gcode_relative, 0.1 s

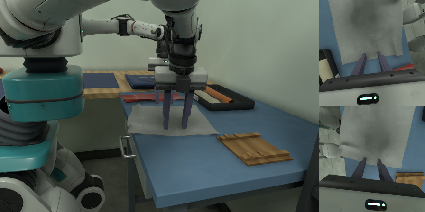R 385 -199 851, 3 20 -98, 98 -20 -1, 42. L 433 35 850, -5 -20 -98, -98 22 0, 43. Base. Camera 163 -715 1087, 30 90 -31, 95 -31 3

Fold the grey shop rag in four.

T1 G91 G1 X0.4 Y0.2 Z-3.4
T2 G91 G1 X0.4 Y0.5 Z-4.1 A0.1 B0.2 C0.0 S43.1
